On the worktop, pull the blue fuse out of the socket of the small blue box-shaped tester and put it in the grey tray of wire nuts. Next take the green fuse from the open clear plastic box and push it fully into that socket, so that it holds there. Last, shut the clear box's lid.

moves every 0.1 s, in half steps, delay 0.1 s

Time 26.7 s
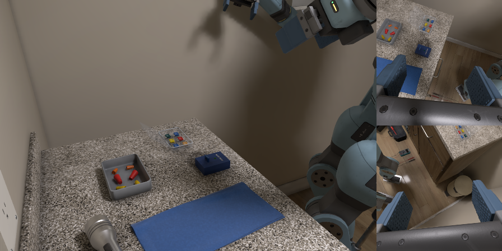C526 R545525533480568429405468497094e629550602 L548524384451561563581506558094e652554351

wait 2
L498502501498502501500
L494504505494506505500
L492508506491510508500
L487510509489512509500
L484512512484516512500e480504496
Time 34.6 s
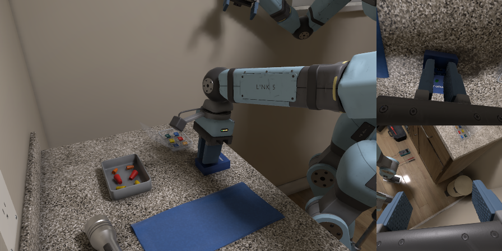C526 R545525533480568429405468497094e629550602 L508596402484598493460500592018e580527333

L502520501494500513500
L502518501492500520500
L502518501491500522500
L502518501489500524500
L502516501488500526500
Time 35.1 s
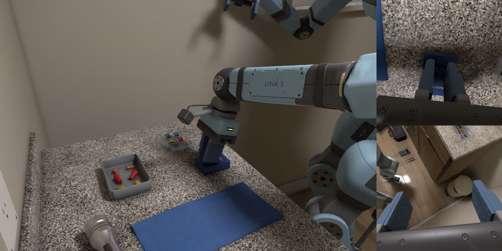C526 R546525534480568429405468497094e629550602 L508595402469594487460500592018e582527332

L502518501490500524500
L502518501491500522500
L502518501490500520500
L502518501493500517500
L502520501495500511500
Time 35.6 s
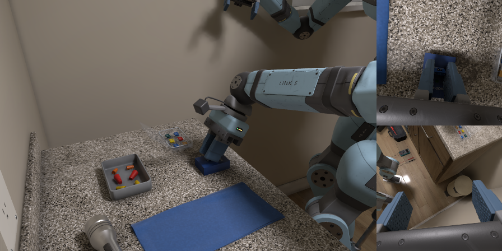C526 R546524534480568429405468497094e629550602 L508594402449583478460500592018e584529332

hold
hold
L500504500
L500482500501500498500
L490450497499498502500e497482491
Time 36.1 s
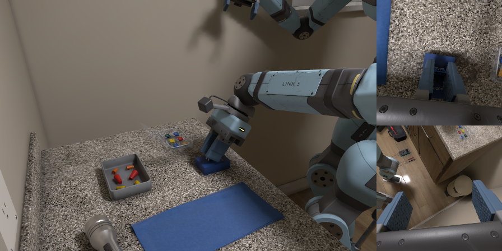C526 R545525534480568429405468497094e629550602 L509593402446581476460500592018e585529332

L480426498
L453438496499500502500
L420462494499500502500
L402486491
L400496492499502502500
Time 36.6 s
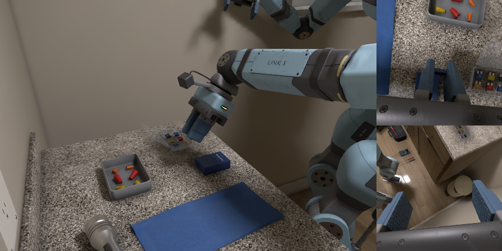C526 R545525534480568429405468497094e629550602 L495579401445580475459500591018e580526332

L402498493
L404496492
L406496492
L414498493499502502500
L437500495
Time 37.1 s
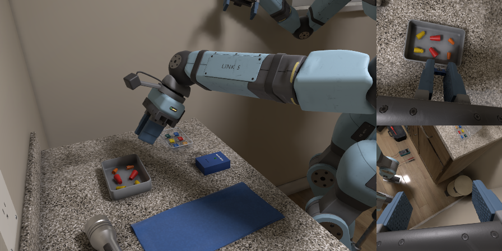C526 R545525534480568429405468497094e629550602 L469579399444579476460500592018e570531343

L459500496
L482500499
L494500498
hold
L500500500
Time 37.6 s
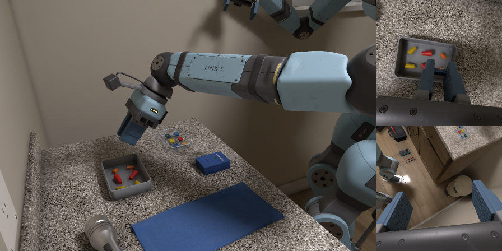C526 R545525534480568429405468497094e629550602 L461579398444579476461500592018e565532347

L500502500
L498510499502500494500
L495520496506500487500
L491534495511498478500
L489544495513498471500
L489548495513500471500
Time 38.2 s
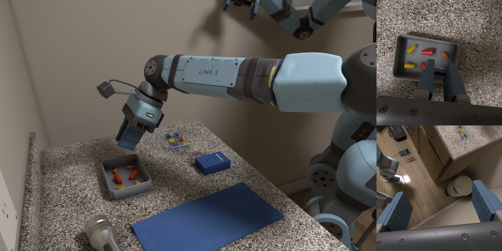C526 R545525533480568429405468497094e629550602 L460583398451585479460500592018e563533350

L491546495512500474500
L496542499507500483500
L498534499502500494510e499516518
L500520500500500500508
hold
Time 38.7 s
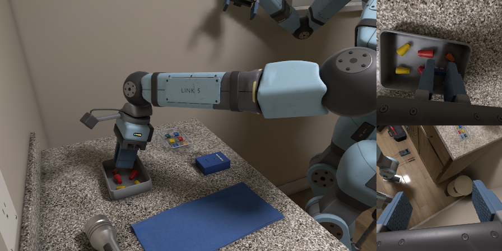C526 R545525533480568429405468497094e629550602 L458595397469594486460500592018e560536357

hold
hold
hold
hold
hold
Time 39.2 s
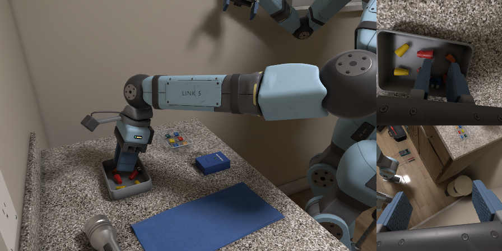C526 R545525534480568429405468497094e629550602 L458595397468594486460500592026e560536357

hold
L500486500498500506500
L502468501494500513500
L502446501489500522500
L503432503487500529500
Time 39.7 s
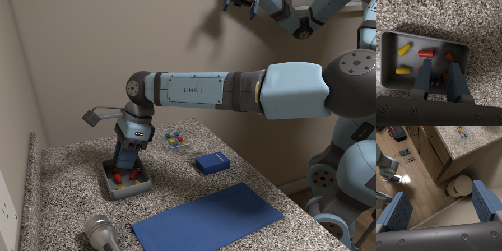C526 R545525533480568429405468497094e629550602 L458592397464592484460500592026e561535355

L509428511486500531500
L517434526486500531520
L530452551487500529500
L546474577489500524500
L550490589492500519500
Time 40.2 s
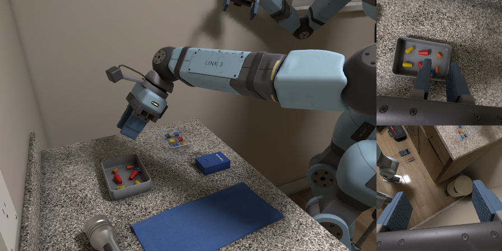C526 R545525533480568429405468497094e629550602 L462575403440575474460500592031e564532349

L551498593493502515500e505542537
L553500594493502515500
L553500592493500515500
L552500591493500515500
L550506589493500517500
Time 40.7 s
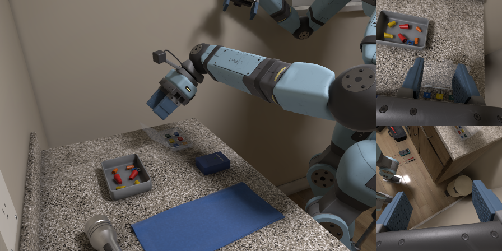C526 R545525533480568429405468497094e629550602 L477573428429563470461500592046e565543358

L535530569493500517500
L519554546493500517500
L504556520494500513500
L497544503
L495524496499502502500
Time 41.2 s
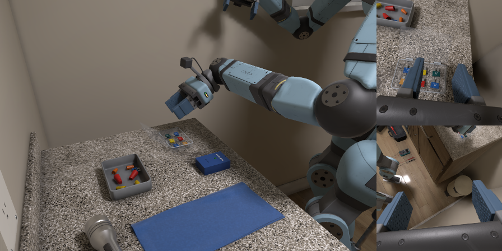C526 R545525534480568429405468497094e629550602 L485582444420550466461500592046e567552370

hold
L500500500
hold
L498502499500500500475
L493510496
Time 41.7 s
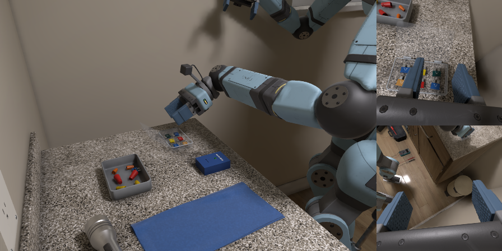C526 R545525534480568429405468497094e629550602 L484585443419549466461500592046e567552371

L485522493500498500500
L482530490
L482532490
L489528495
L496522499
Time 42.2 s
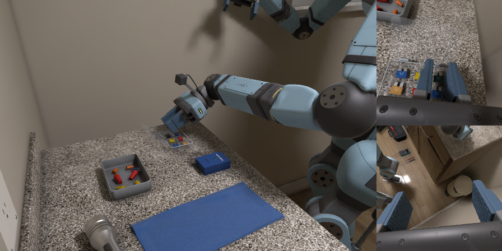C526 R545525533480568429405468497094e629550602 L480592441420549465460500592021e567553372

L499514504
L496508507
L496508507
L499512504
L500514500
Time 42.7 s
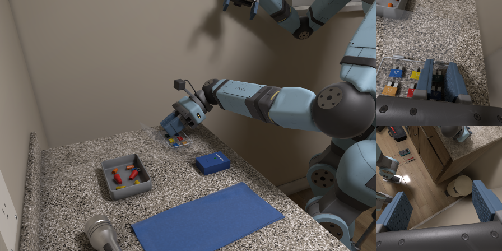C526 R545525533480568429405468497094e629550602 L480596442420549466461500592021e567554374

L500512500
hold
hold
hold
L500506500
L500502500498500499479
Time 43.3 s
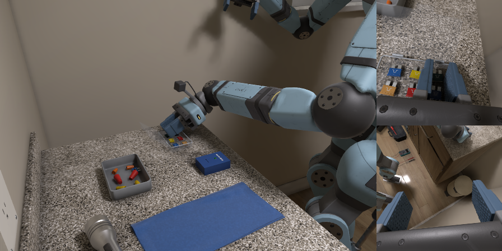C526 R545525533480568429405468497094e629550602 L480596443419548466460499592021e568554374

hold
L500502500
L501502498
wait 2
L501482498501500496500
L501462498502500492500
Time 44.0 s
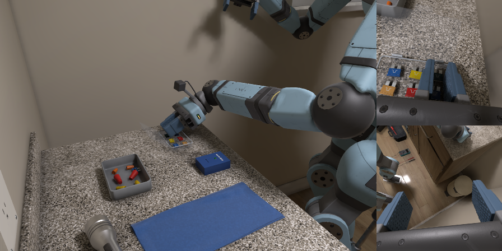C526 R545525534480568429405468497094e629550602 L480596443419548466461499592018e567554374

L505450489507500483500
L511454478512500474500
L516468469516500469500
L519484464516500467500
L520490462516500467500
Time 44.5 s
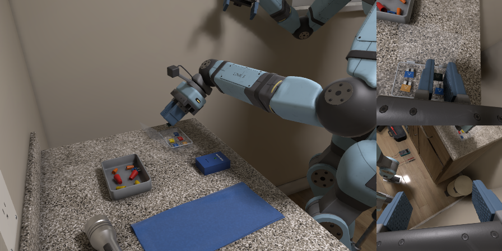C526 R545525534480568429405468497094e629550602 L482585438430565471461499592018e567549367

L520490462516500467500
L520490462517502465500
L521490460517502465500
L521492460516500467500
L522496461516500467500
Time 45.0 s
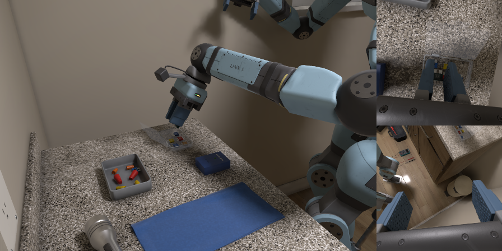C526 R545525533480568429405468497094e629550602 L487582428454587483461497592018e569543355

L522498461517502465500
L522500461517502465500
L523502459517500465500
L524506457517500465500
L523508459516500467500
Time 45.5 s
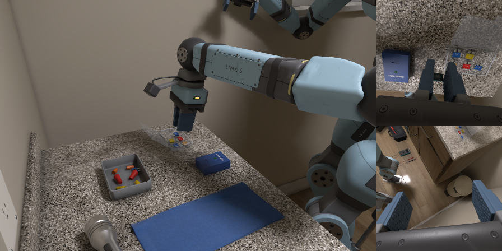C526 R545525533480568429405468497094e629550602 L494582417485599498460495592018e571537346

L523510459516500467500e513494485
L524510457517502465500
L524510457516502467500
L523512459514500469500
L521518465513500471500
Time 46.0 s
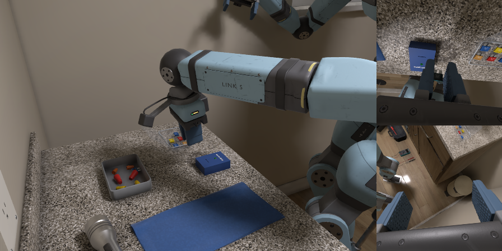C526 R545525533480568429405468497094e629550602 L500584405516598514460493591018e575534341

L513528477508502481500
L505534491
L501524498500500500500
L500508500
L500500500500500500500
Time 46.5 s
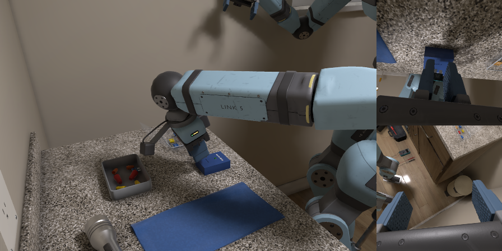C526 R545525533480568429405468497094e629550602 L503591400530593520459494591018e576535342

hold
hold
L501506502
L503510503498502499500
L504510501
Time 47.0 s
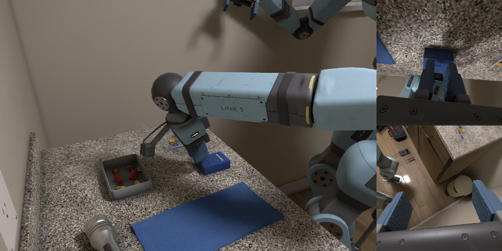C526 R545525534480568429405468497094e629550602 L503592400530593520459494591018e576535342

L502508501498502499500
L500506500
L500502500
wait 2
L500502500
L502504501
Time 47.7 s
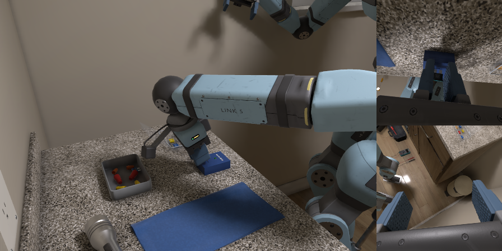C526 R545525533480568429405468497094e629550602 L504593400531593518460495592018e575536343

L504504501
L504504501
L504506501
hold
L502508501
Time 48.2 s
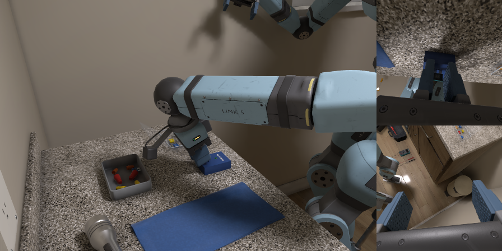C526 R545525534480568429405468497094e629550602 L504594400531593518460495592018e576536343

L500512500
hold
hold
hold
L500514500499500504500
L498520499496500507500
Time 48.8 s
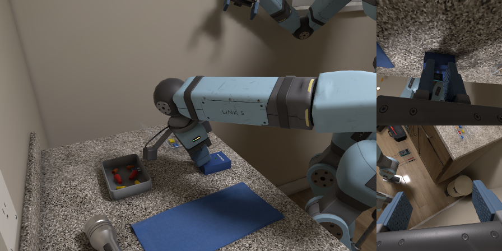C526 R545525534480568429405468497094e629550602 L504594400532593519461495592018e576536343

L498522499495500509500
L500526500495500509500
L501530498495500509500
L501532498496500507500
hold
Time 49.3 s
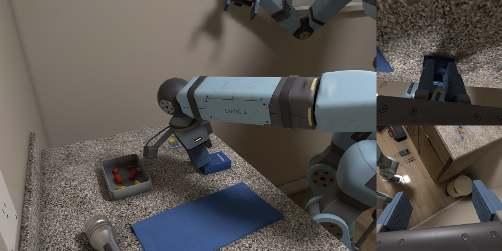C526 R546525534480568429405468497094e629550602 L504596400526595516461495592019e577536342

L501524498499500504500
hold
hold
L501518498
L501510498
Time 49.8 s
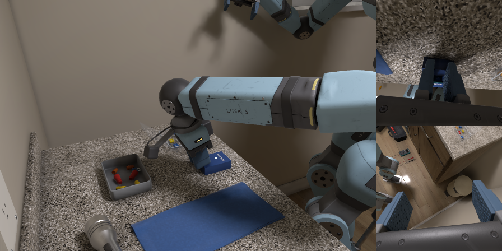C526 R546525534480568429405468497094e629550602 L504596400524596516461495592018e577536342

L500504500
L500498500499500502512
hold
L498498499
hold
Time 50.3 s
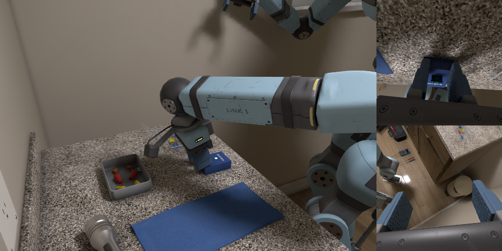C526 R545525533480568429405468497094e629550602 L504596400523596515461495592030e577536341

hold
hold
L500480500
L500456500
L495432503498500501500
L484418510497502503514
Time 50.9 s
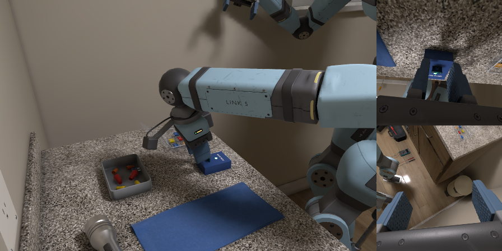C526 R545525533480568429405468497094e629550602 L503589400523596515461495592030e577534340

L455432524493500510500
L427458540488498519500
L411482550486498525500
L404496552485498527500
L404500554485500527500e444522575
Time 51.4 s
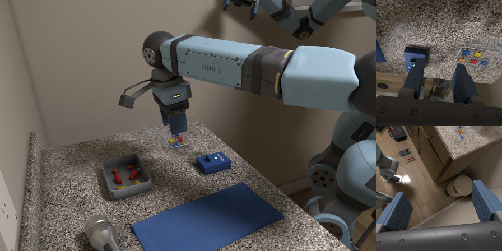C526 R545525533480568429405468496094e629550602 L487576409508600506461498592044e566533347

L404500554485500527500
L409502552485498527500
L417502546488498526500
L439508534492500519500
L465514519495500511500
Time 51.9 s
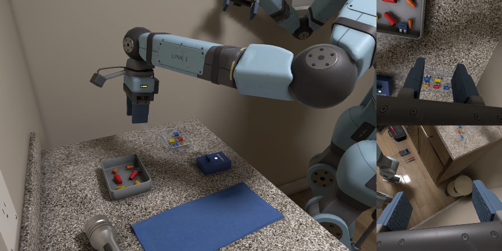C526 R545525534480568429405468497094e629550602 L462576423485599493460500592044e552536366

L486512506
L498506501
L500502500499500502500
hold
hold
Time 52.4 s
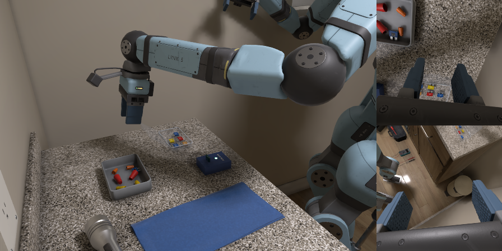C526 R545525534480568429405468497094e629550602 L459578425481598491460500592044e550536371

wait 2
L501518498500500500490
L502536501
L504546501
L505546504
L509532505
